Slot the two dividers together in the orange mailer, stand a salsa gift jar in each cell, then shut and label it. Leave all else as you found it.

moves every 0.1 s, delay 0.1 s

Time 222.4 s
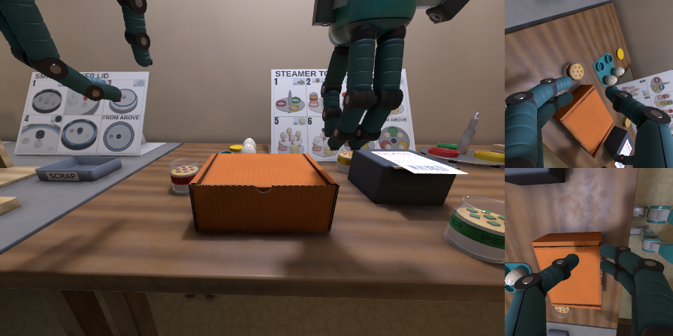C520 R528506301501598520498520402024t500480645i512521647m488521647e600456270 L458492304502571571552439560042t500530646i512471646m488471646e388478272 E502521

R558492502519501499500t500503499i500497499m500497499
R559495502519501499500t500507498i500493499m500494499
R557497502518501500500t500495502i500501501m500501501
R550499501516500500500
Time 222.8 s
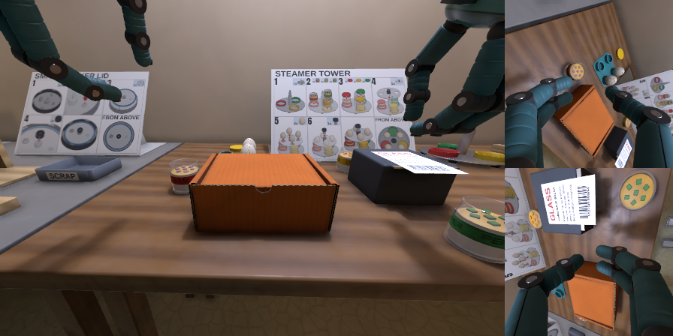C520 R553504303502588547496547412013t500485644i512516646m488516645e622454247 L458492304502571571552439560042t500530646i512471646m488471646e388478272 E502521

R539499501513500499500
R522500501507501499500
hold
R500500501500500500500
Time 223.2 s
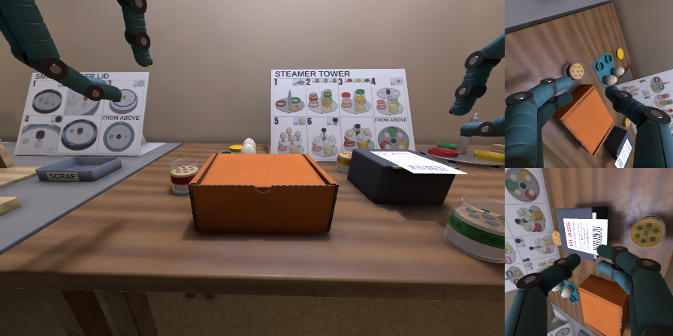C520 R564503303503582557496557418021t500480646i512518646m488518646e628452234 L458492304502571571552439560042t500530646i512471646m488471646e388478272 E502521

R500500500
hold
hold
hold
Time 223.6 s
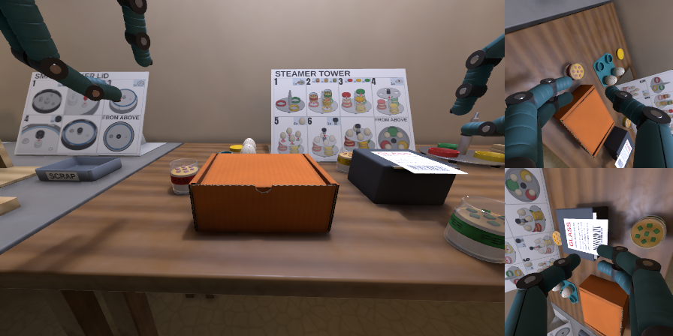C520 R564503303503582557497557418021t500480646i512518646m488518646e628452234 L458492304502571571552439560042t500530646i512471646m488471646e388478272 E502521

R501514504
R502527507
R502531507
R501528505501499500500e500509504
